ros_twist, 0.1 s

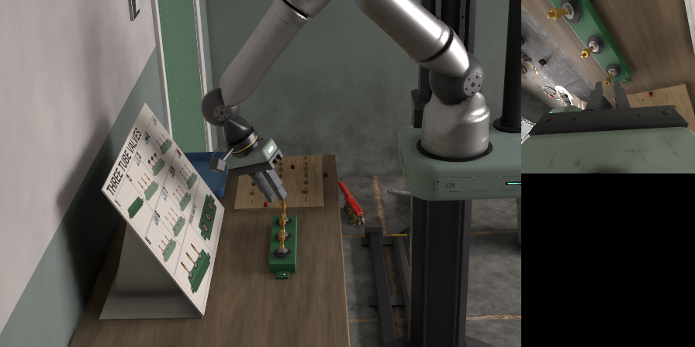R 212 -391 91, -4 44 -90, -50 -79 -36, 20. Base. Camera 1824 -294 893, -90 -7 -42, -5 100 -6

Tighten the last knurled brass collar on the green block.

twist: {linear: {x: -0.003, y: 0.018, z: 0.023}, angular: {x: -0.49, y: -0.65, z: 1.59}}
gripper: {position: 0.020}
cmd_vel: {linear: {x: 0.000, y: 0.000}, angular: {z: 0.00}}
